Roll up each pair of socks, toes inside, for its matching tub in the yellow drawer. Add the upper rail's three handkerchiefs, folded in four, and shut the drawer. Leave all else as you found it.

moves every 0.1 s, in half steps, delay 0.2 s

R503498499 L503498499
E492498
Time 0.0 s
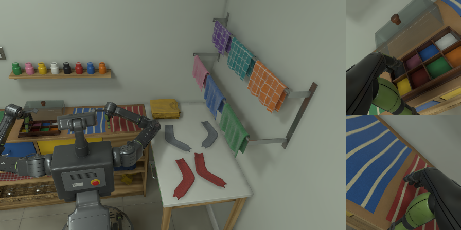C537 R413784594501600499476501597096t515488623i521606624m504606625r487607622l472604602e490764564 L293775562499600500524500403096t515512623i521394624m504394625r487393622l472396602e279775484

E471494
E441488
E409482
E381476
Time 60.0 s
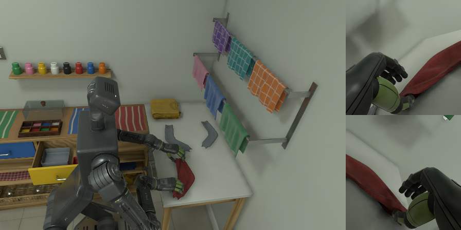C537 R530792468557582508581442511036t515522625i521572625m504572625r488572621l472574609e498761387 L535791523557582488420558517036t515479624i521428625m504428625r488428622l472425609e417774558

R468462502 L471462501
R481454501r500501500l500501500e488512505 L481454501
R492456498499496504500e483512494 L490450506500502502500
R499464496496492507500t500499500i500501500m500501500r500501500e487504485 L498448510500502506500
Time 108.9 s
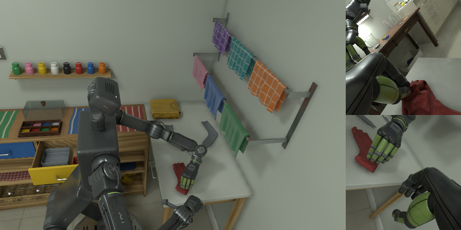C537 R546776430513597522550474582034t515522624i522571625m504571625r487572622l472574609e483715343 L539789475481592465544540580000t514461625i518449626m504451625r487453621l472451609e493740532

L502500509e501492494
hold
hold
hold
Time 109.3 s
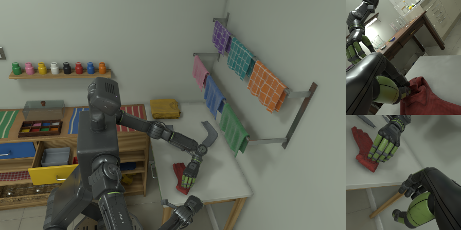C537 R546776430513597522550474583034t515522624i522571625m504571625r487572622l472574609e483715343 L541790477480589459540546579000t514461625i518449626m504451625r487453621l472451609e495738530

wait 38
L498498501500498500500t503479492i502514495m501505498r500499500l500499500
L498496501t502488496i502507497m501499499r500495500l499495500
L497496503502500499500t501499499i502494501m500493500r500492500l499489501
L498496501505500497500t500502499i500495499m500493500r500491500l500492500
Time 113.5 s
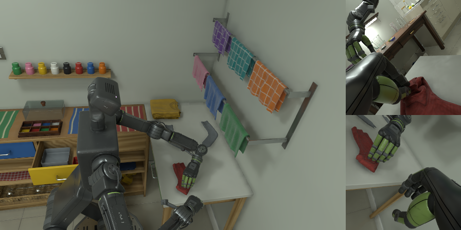C537 R546776430513597522550474582034t515522624i522571625m504571625r487572622l472574609e483715343 L541790477480589460540545580000t514461625i519449626m504451625r487453621l472451609e494739530

L498494501t500506500i500491500m500490501r500492500l501494500
L497496503504500499500t500507500i500493499m500494500r500494500l501495499
L497496503i500495500m500496500r500495500l500495500
L498496501503500497500t500504500i500497500m500497500r500496500l500495500
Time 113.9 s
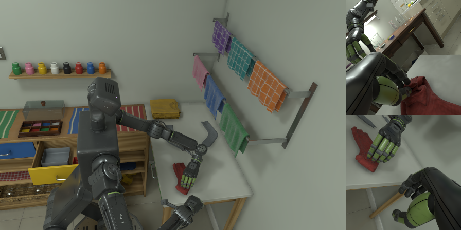C537 R546776430513597522550474582034t515522624i521571625m504571625r487572622l472574609e483715343 L541790477481590461540543581005t515463624i521443625m504443625r487443621l472442610e494739532

L498498501503500497500
L497498503504500499500t500503500i500498500m500497500r500497500l500496500
L499498506507500498500
L501496511510500494500i500499500
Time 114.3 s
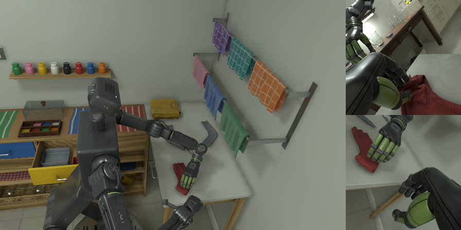C537 R546776430513597522550474582034t515522624i522571625m504571625r487572622l472574609e483715343 L541790478482592464541540582016t515469624i521437625m504438625r487437621l473436609e494739533

L506498518517500490500e503482519
L510498525524500487500i500499500m500499500r500499500
L509492521526500488500
L503486511526500488500t500502500i500498500m500498500r500498500l500498500
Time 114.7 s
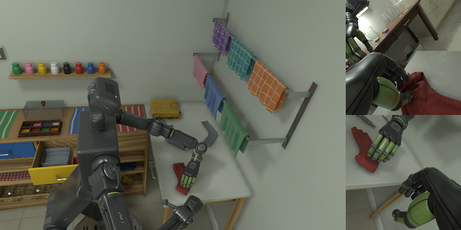C537 R546776430513597522550474582034t515522624i522571625m504571625r487572622l472574609e483715343 L542790480486595472542531585019t515470624i521436625m504436625r487435621l473433609e494737536

L499474504521504489500
L498464501517504490500t500504500i500497500m500497500r500497500l500497500
L496464499512504493500
L496468499510504494500t500504500i500496500m500496500r500497500l500497500
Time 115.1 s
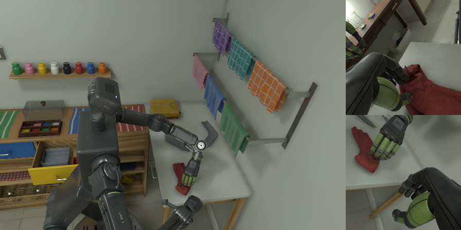C537 R546776430513597522550474582034t515522624i521571625m504571625r487572622l472574609e483715343 L544788484495599490545511589023t515472624i521434625m504434625r487434621l473431609e495732541

L493476496509504496500
L492480492507504496500t501504500i500496500m500496500r500496500l500496500
L490484489505504497500
L488486489502502499500t500503500i500497500m500497500r500497500l500497500
